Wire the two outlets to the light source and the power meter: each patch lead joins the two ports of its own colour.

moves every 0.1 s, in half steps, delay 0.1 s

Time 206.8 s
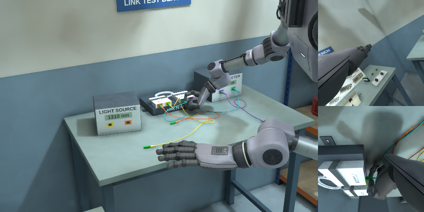C524 R523686684401509514504594466000t514537608i522555610m505543568r489540560l473538555e616609637 L516642460450585519584552488029t556396574i530357597m505347602r480355597l456378585e639632448

R491490515i498476480m500500497r500501498l500501498
R489490517
R489490519
Rm500501498r500501499l500501499
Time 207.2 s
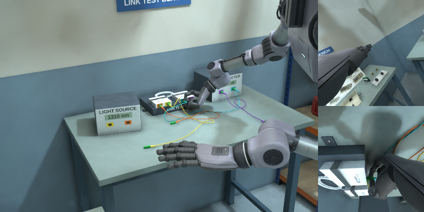C524 R522686684401509514504594466000t512538607i522556610m505543565r488541557l473539552e615609637 L516642459450585519584552488029t556396574i530357597m505347602r480355597l456378585e639632448

hold
hold
R489490515m500501499r500501499l500501499
R489492517
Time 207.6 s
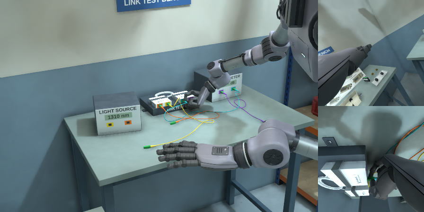C524 R522686685401509514504594466000t511539607i522556610m505545563r488542557l472539552e614609637 L516642459450585519584552488029t556396574i530357597m505347602r480355597l456378585e639632448

R489490519t509524484i498474479r500501499
R487488519
R487488519
hold
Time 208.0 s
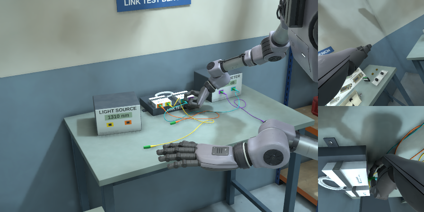C524 R522686685402510515504594466000t509539606i522556610m505545562r488543556l472540551e614609637 L516642459450585519584552488029t556396574i530357597m505347602r480355597l456378585e639632448

hold
R493492510500498502500
R500498502500500502500
R500498496500500500500
